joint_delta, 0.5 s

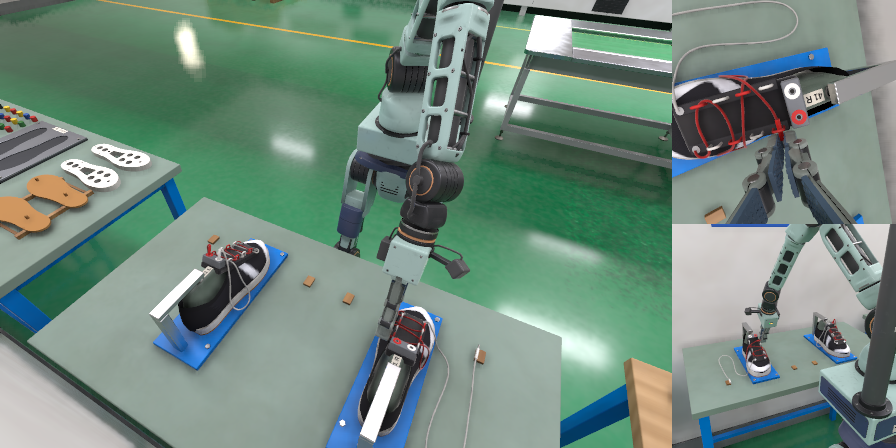R joints -27 36 -6 111 -38 11 -30, 580 166 135, 45 -1 -89, 89 -2 45, 4. Torso joints 432. Base. Camera 892 206 698, -64 -30 -71, -44 90 2

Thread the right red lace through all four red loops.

R521489504515496491487496 B500500500
